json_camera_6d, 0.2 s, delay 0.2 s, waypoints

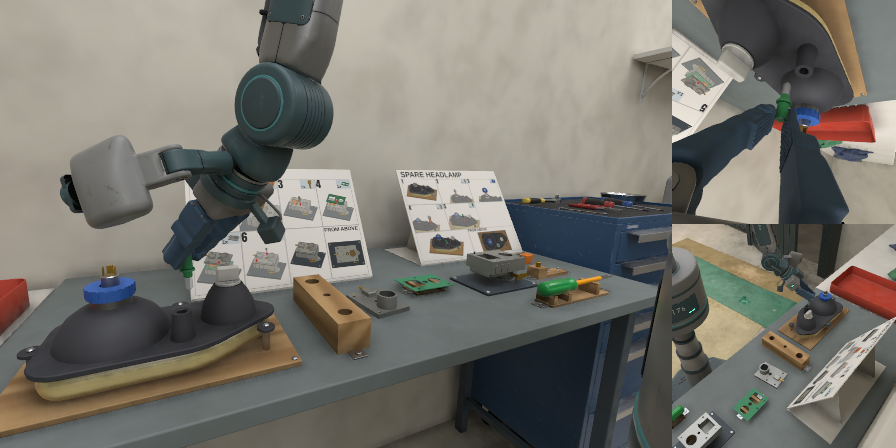R -210 40 449, -65 62 44, -45 16 -88, 12. Base. Camera 285, 2 -98 -18
{"arm": {"position": [-0.210, 0.040, 0.449], "rotation": [0.620, 0.765, -0.172, -0.446, 0.163, -0.880], "gripper": 0.012}, "base": [0.000, 0.000, 0.000]}

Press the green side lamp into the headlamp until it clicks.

{"arm": {"position": [-0.214, 0.065, 0.438], "rotation": [0.617, 0.767, -0.177, -0.456, 0.165, -0.875], "gripper": 0.000}, "base": [0.000, 0.000, 0.000]}
